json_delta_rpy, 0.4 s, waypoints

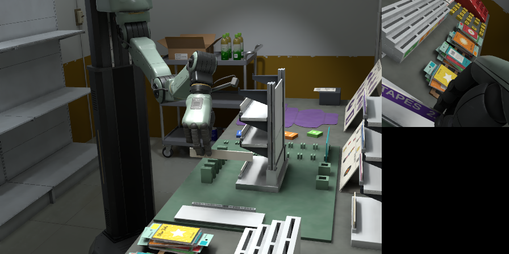R 833 -199 212, -3 11 -99, 59 -80 -11, 0, tips 19 47 148, 30 63 150, 8 65 149, -14 51 68. Base. Camera 1916 -996 705, -79 54 -30, 58 81 -5

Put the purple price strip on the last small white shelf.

{"arm": {"position": {"x": 0.4, "y": -0.2, "z": -100.8}, "thumb": {"thumb_x": 0.5, "thumb_y": 11.4, "thumb_z": -3.6}, "index": {"index_x": -1.3, "index_y": -8.1, "index_z": -3.3}, "middle": {"middle_x": -1.2, "middle_y": -7.3, "middle_z": -3.7}, "ring": {"ring_x": 0.1, "ring_y": -0.8, "ring_z": 0.4}}, "base": {"forward": 0.1, "left": 0.0, "turn_left": 0.0}}
